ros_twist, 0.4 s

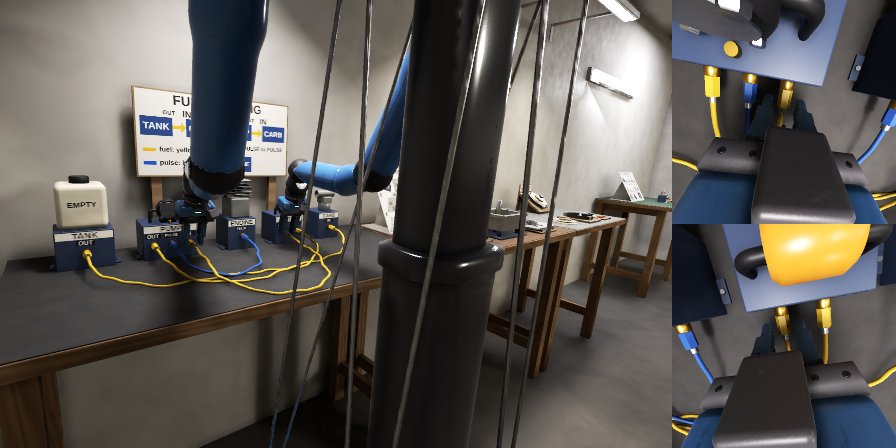R 643 -193 917, 33 0 -94, 0 -100 0, 32. L 640 120 917, 31 1 -95, 1 -100 0, 32. Base. Camera -409 412 1206, 77 -60 -21, -60 -80 6

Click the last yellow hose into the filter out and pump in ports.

right_twist: {linear: {x: -0.131, y: 0.003, z: 0.116}, angular: {x: 0.00, y: 0.00, z: 0.00}}
right_gripper: {position: 0.032}
left_twist: {linear: {x: -0.127, y: 0.000, z: 0.114}, angular: {x: 0.00, y: 0.00, z: 0.00}}
left_gripper: {position: 0.032}
cmd_vel: {linear: {x: 0.000, y: 0.000}, angular: {z: 0.000}}
